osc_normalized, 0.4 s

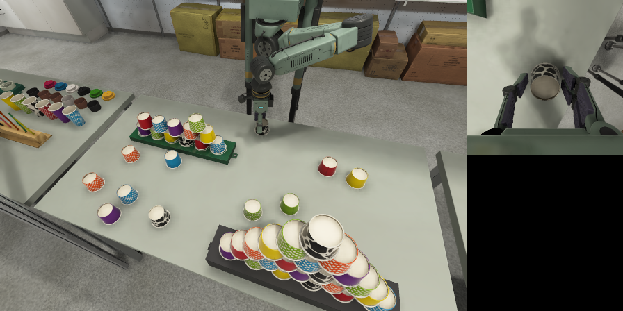R 569 51 860, 0 0 -100, -97 -25 0, 62. Base. Camera 1234 217 1517, -57 -26 -78, -33 94 -7

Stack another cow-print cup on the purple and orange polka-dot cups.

[0.000, 0.000, 0.000, 0.000, 0.000, 0.000, 0.17, 0.000, 0.000, 0.000]
